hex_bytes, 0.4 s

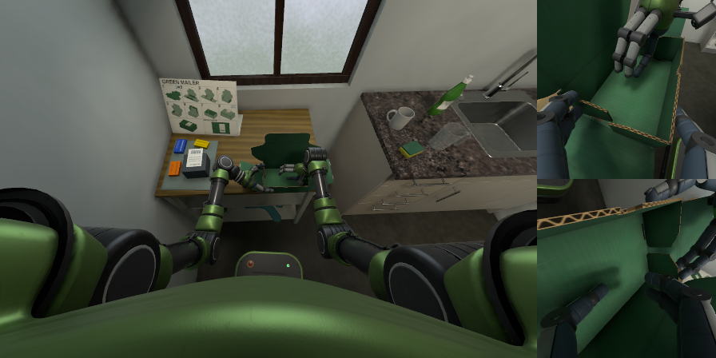R 89 823 461, -70 70 16, -68 -72 14, 50, tips 0 -34 146, 12 33 147, -12 33 147. L -10 801 429, 73 59 35, 36 11 -92, 122, tips 0 69 146, 12 -72 145, -12 -67 147. Base. Camera 864, 0 88 47, 100 0 0

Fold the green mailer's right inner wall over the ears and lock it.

7F084D794800800800C32800A377D68007587E780074F7E37FD7EF7F57C46F483B21F80080D7FF8008008008008008008007FF7FD
